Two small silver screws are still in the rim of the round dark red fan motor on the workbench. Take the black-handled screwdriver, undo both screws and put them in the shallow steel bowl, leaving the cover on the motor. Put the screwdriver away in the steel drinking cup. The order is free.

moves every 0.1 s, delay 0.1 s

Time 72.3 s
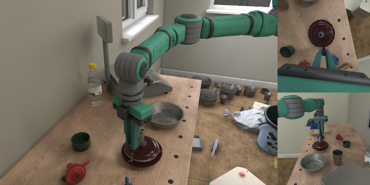C530 R492630386500600500566500425017e545554467

R500499499500552500500
R500500499500553500500
R500500499500554500500e500504500
R500500499500554500500
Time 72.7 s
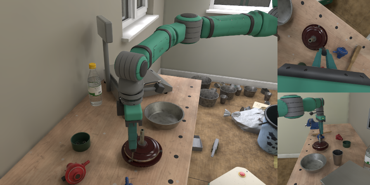C530 R492630386500600500501500400017e545553466

R500499499500553500500
R500499499500553500500
R500500499500554500500
R499500499500554500500
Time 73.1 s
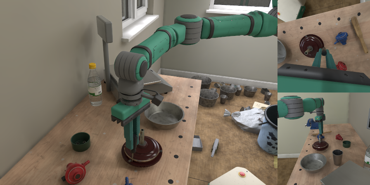C530 R492630385500600500430500429017e546554466

R499500499500554500500
R499499499500554500500
R499499499500554500500
R498500500501553501500
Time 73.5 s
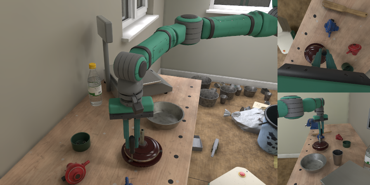C530 R491630385500600500400500500017e546554465

R498501500501553500500
R498501501500550500500
R499501502500532500500
R500501501500512501500
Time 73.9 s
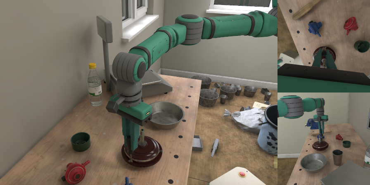C530 R491630385500600500428500570017e546554464

R500501501
R500500502500500500500
R501500502
R501500502500497500500
